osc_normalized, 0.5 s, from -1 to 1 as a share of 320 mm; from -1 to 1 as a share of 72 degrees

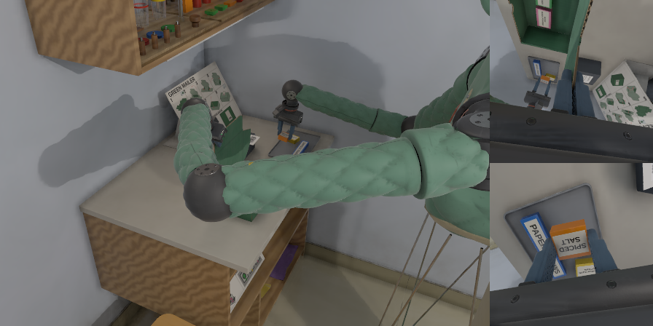R 787 -438 101, 10 0 -99, 99 -5 10, 41. L 854 -3 266, 1 -58 -82, 100 2 0, 2. Base. Camera 151 1107 1048, 40 -74 -55, -88 -48 1

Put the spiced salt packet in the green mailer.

[-0.052, 0.420, 0.051, -0.004, -0.050, 0.045, 0.40, 0.000, 0.000, 0.000, 0.000, 0.000, 0.000, 0.99, 0.000, 0.000, 0.000]
